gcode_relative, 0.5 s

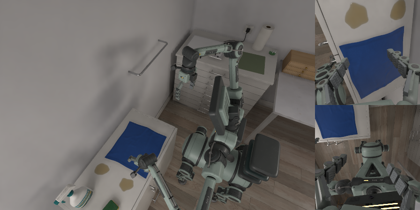R 359 9 1227, -4 5 -100, -30 -95 -3, 105. L 459 405 917, 38 0 -92, 92 4 38, 101. Camera 207 594 1901, 29 -52 -80, -88 -47 -1

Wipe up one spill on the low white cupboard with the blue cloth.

T1 G91 G1 X29.5 Y36.3 Z-92.2 A2.9 B3.5 C-19.7 S85.4
T2 G91 G1 X-3.6 Y0.3 Z-5.0 A0.3 B6.3 C0.0 S85.0
